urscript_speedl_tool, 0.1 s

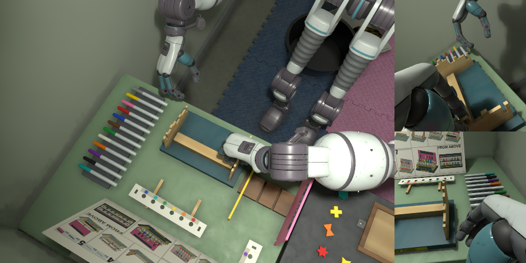R -43 1068 581, 44 84 -32, -73 13 -67, 50, tips 22 23 153, 30 93 155, 6 93 154. L 109 1043 333, 0 100 2, 87 1 -49, 1, tips 22 -45 153, 29 -67 154, 6 -67 154. Camera 1147, -1 93 37, 100 1 0

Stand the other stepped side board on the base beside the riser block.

speedl(in_tool([0.000, 0.000, 0.000, 0.00, 0.00, 0.00]), a=5) # right
rq_move(147) # right
set_thumb([0.000, 0.000, 0.000]) # right
set_index([0.000, 0.000, 0.000]) # right
set_middle([0.000, 0.000, 0.000]) # right
speedl(in_tool([-0.006, 0.000, 0.017, -0.05, -0.03, -0.02]), a=5) # left
rq_move(255) # left
set_thumb([0.000, 0.000, 0.000]) # left
set_index([0.000, 0.000, 0.000]) # left
set_middle([0.000, 0.000, 0.000]) # left
